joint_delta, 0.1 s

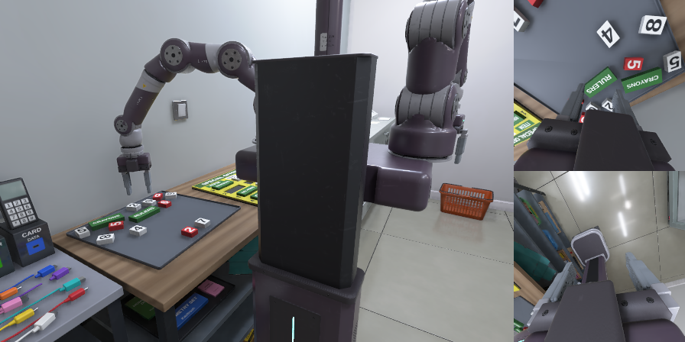R joints 10 -5 29 129 0 27 2, 291 -230 240, 0 0 -100, -21 -98 0, 94. L joints 112 42 30 70 2 38 109, -113 616 117, 2 0 -100, -67 74 -1, 53. Torso joints 826. Base. Camera -681 -202 457, 81 50 -30, 52 -86 -2

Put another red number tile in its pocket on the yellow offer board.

R499500500500498499502500 L545595453404485542527500 B500500500
